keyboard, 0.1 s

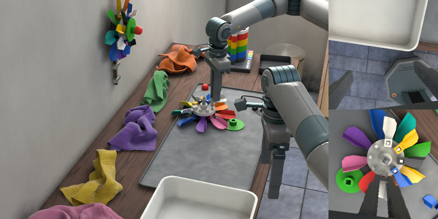R 185 965 1733, 0 100 0, -31 0 95, 15. L 258 820 1074, 0 100 0, 3 0 100, 128. Camera 1048, 0 51 86, 100 0 0

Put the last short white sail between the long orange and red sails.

R> f2 x15
